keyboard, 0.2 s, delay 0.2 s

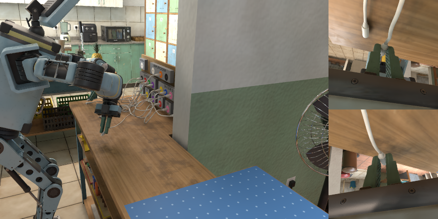R -261 514 1087, -12 82 -55, 98 0 -22, 11. L -449 518 1569, -49 82 -29, 51 0 -86, 11. Base. Camera 568, 1 35 94, 100 -3 0

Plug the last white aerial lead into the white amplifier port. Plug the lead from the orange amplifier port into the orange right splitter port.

R> d4 r10 w4 e9 x11 L> d7 r19 s2 q7 x11
